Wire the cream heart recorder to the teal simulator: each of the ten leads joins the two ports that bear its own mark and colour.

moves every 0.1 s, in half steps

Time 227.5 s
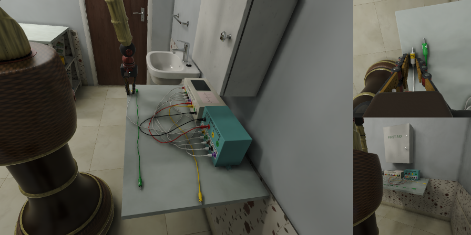C537 R441643502499599514600500510020e418477463

hold
hold
hold
hold
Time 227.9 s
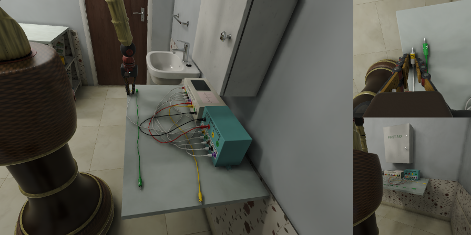C537 R440643502498599513599501510014e419477463

hold
hold
hold
R500502497502500499500
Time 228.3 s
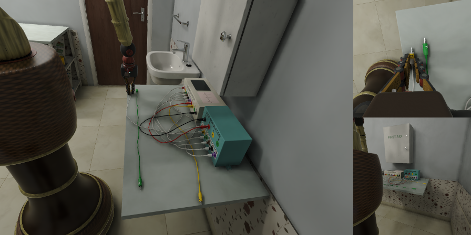C537 R441643502498599513599501510011e419477463

hold
hold
R505476493502502499500
R512450490502506499500
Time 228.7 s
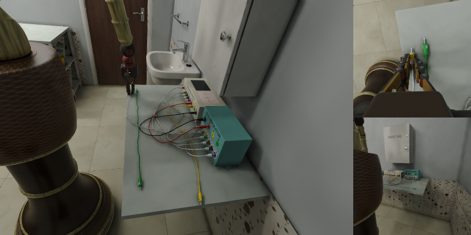C537 R441642502498599513600500510011e419476462

R539422491502522499500
R566416493500540500500
R599430502498560501500
R620454508498574501500
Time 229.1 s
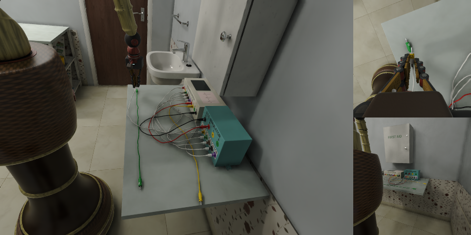C537 R453627502502599514599500485011e423464459

R633478511498582501500
R635488511500582500500
R634494509499582498500
R634496509499584498500
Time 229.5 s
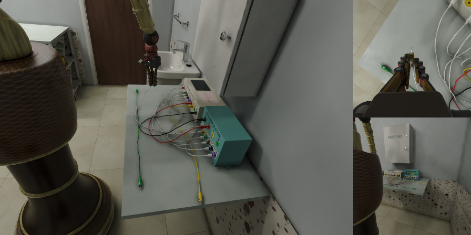C537 R480625504508599510576501435011e434467459

R631498509499582498500
R624500510500576497500
R604504508500560497500
R580510507500544497500
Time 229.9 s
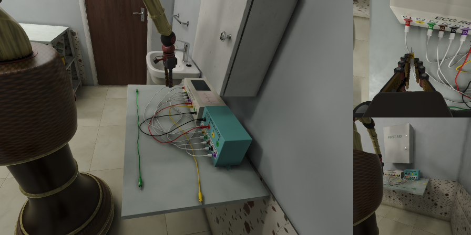C537 R504626507512599504534500406011e443478459

R558516504500528497500
R542520504502518499500
R530524502
R523522502
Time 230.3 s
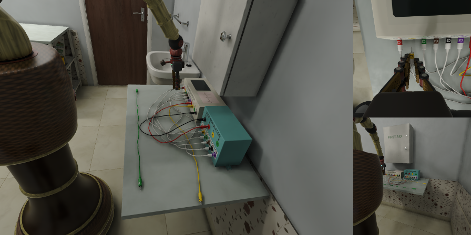C537 R514631508512599502520500402011e447487459

R513514500
hold
hold
hold
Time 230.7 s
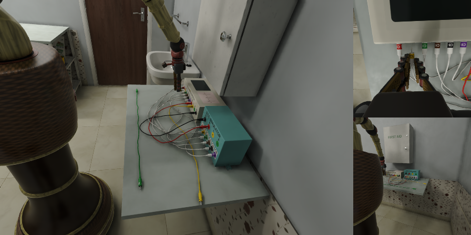C537 R516633508513599503520500402011e448490459

hold
hold
R503496497
R509494498500502500500
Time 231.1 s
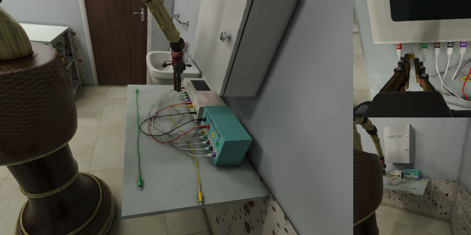C537 R516633508513599503520500402011e448490459

R512494498
R510494500
R510494500
R510494500
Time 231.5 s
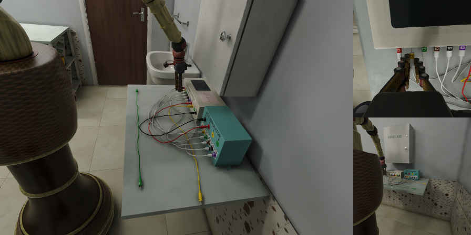C537 R518632509513599502519500402011e449491459

R510494500
R510496500502500499500
R514494501
R513494503
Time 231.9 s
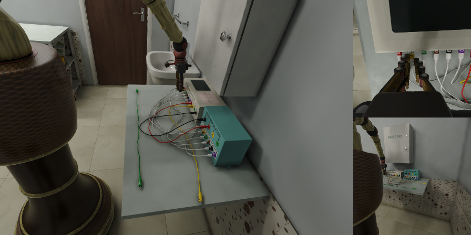C537 R520632509513599503519500402011e449493459

R514492504500498497500
R513490503502498496500
R515488506
R516486507503500495500
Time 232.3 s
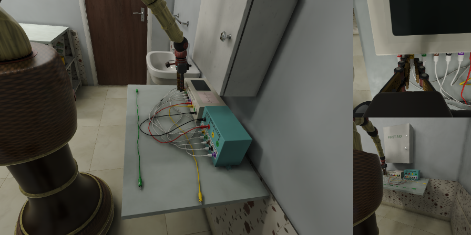C537 R521632509513599502520500402011e450494459

R516486507
hold
hold
hold
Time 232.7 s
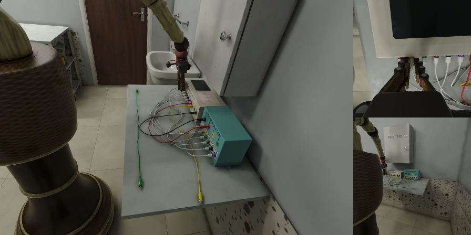C537 R522632509514599502519500402011e450494459

R500494500502500499500
R495500497500500500500
R493500495
R493500495498500501500
hold
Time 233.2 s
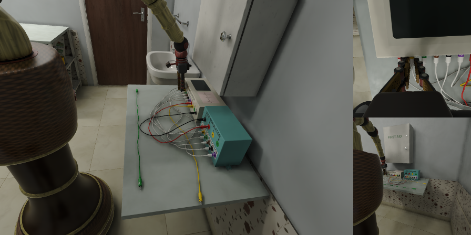C537 R522632509514599502519500402011e449493459

hold
R497496497500500500500
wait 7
R497496497500500500510
R497496497500500500508
